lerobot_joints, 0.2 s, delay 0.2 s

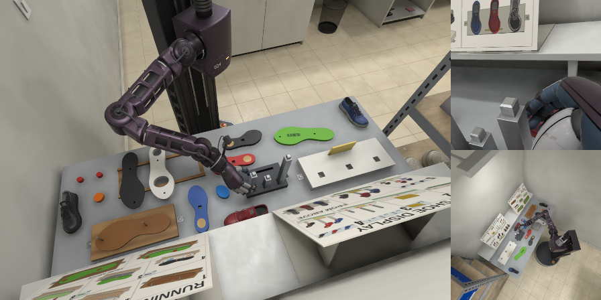R joints 44 85 -61 113 41 -25 108, 511 -316 909, 43 62 -66, 82 -57 0, 36, tips 12 15 104, 18 63 105, 3 64 105, -10 64 102, -23 65 92. Torso joints 601. Base. Camera 690 -620 1640, -37 39 -84, 77 64 -4
{"j1.pos": 44.3, "j2.pos": 85.1, "j3.pos": -60.8, "j4.pos": 112.9, "j5.pos": 41.0, "j6.pos": -24.8, "j7.pos": 108.4, "grip.pos": 44, "thumb_x.pos": 12.4, "thumb_y.pos": 15.1, "thumb_z.pos": 104.4, "index_x.pos": 17.5, "index_y.pos": 63.5, "index_z.pos": 105.4, "middle_x.pos": 3.3, "middle_y.pos": 63.6, "middle_z.pos": 104.9, "ring_x.pos": -10.3, "ring_y.pos": 63.6, "ring_z.pos": 101.8, "little_x.pos": -22.8, "little_y.pos": 65.3, "little_z.pos": 91.6, "t1.pos": 601.4, "forward.pos": 0.0, "left.pos": 0.0, "turn_left.pos": 0.0}

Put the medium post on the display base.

{"j1.pos": 44.2, "j2.pos": 84.9, "j3.pos": -60.8, "j4.pos": 113.0, "j5.pos": 40.4, "j6.pos": -25.1, "j7.pos": 108.9, "grip.pos": 33, "thumb_x.pos": 12.4, "thumb_y.pos": 20.1, "thumb_z.pos": 104.4, "index_x.pos": 17.5, "index_y.pos": 58.5, "index_z.pos": 105.4, "middle_x.pos": 3.3, "middle_y.pos": 59.6, "middle_z.pos": 104.9, "ring_x.pos": -10.3, "ring_y.pos": 58.6, "ring_z.pos": 101.8, "little_x.pos": -22.8, "little_y.pos": 60.3, "little_z.pos": 91.7, "t1.pos": 601.4, "forward.pos": 0.1, "left.pos": 0.1, "turn_left.pos": 0.0}
